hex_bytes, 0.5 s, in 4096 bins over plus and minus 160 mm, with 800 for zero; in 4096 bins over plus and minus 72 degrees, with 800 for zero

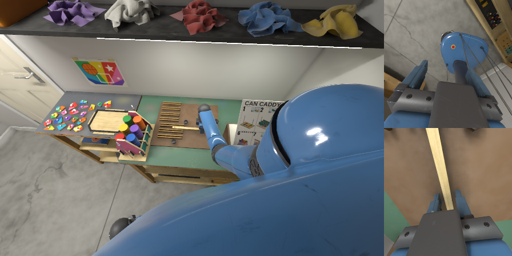R 73 866 529, 0 100 0, 7 0 100, 36. L -261 856 -47, 0 100 0, 86 0 51, 94. Base. Head -28 58. Camera 1741, 0 85 53, 100 0 0

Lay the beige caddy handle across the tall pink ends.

800800800800800800FF0800800800800800800000800800800800800
